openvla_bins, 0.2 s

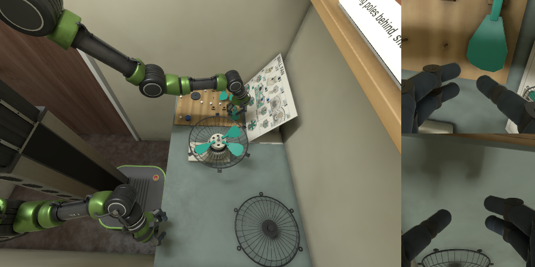R -146 355 684, 34 43 84, -18 -85 50, 34, tips 0 -26 146, 12 25 146, -12 25 147. L 185 -112 985, -12 50 86, 99 9 9, 16, tips 0 17 145, 12 -16 147, -12 -16 147. Base. Camera 877, 0 -51 -86

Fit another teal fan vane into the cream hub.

128 127 128 128 128 128 69 128 128 128 128 128 128 128 128 128 128 128 129 128 128 128 33 128 128 128 128 128 128 128 128 128 135 156 128
